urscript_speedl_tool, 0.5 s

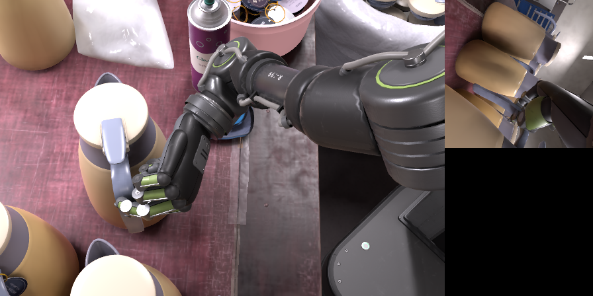R -105 641 223, -92 31 -23, 22 -8 -97, 3, tips 16 39 112, 25 61 112, 5 56 113, -12 48 56, -25 45 51. Camera 845, 2 91 42, 100 -2 0

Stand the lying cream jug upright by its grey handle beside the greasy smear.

speedl(in_tool([0.008, 0.010, 0.002, 0.01, 0.00, -0.03]), a=5)
rq_move(255)
set_thumb([-0.002, 0.000, 0.002])
set_index([0.000, -0.002, -0.002])
set_middle([0.001, 0.000, -0.001])
set_ring([0.000, 0.000, 0.000])
set_little([0.000, 0.000, 0.000])
